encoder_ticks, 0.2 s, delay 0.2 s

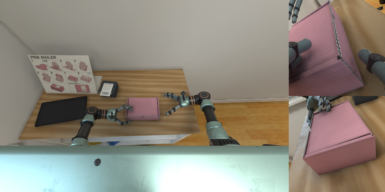R joints 9 16 67 89 -92 2, 447 -146 106, 0 96 -29, 96 -8 -26, 126, tips 0 -86 140, 12 84 140, -12 84 140. L joints -4 12 75 86 -85 -53, 377 101 59, 5 -96 -29, -83 12 -54, 72, tips 0 39 147, 12 -43 148, -12 -58 147. Torso joints 825. Base. Head 0 60. Camera 119 -1 770, 50 0 -86, 0 -100 0
2147,2233,2815,3057,1003,2067,126,0,-86,140,12,84,140,-12,84,140,1999,2181,2900,3029,1084,1446,72,0,39,147,12,-43,148,-12,-58,147,825,0,0,2048,2048,2727

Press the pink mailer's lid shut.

2146,2233,2815,3057,1003,2067,126,0,-86,140,12,85,140,-12,84,140,2000,2180,2896,3024,1081,1452,96,0,57,146,12,-56,147,-12,-56,147,824,0,0,2048,2049,2727
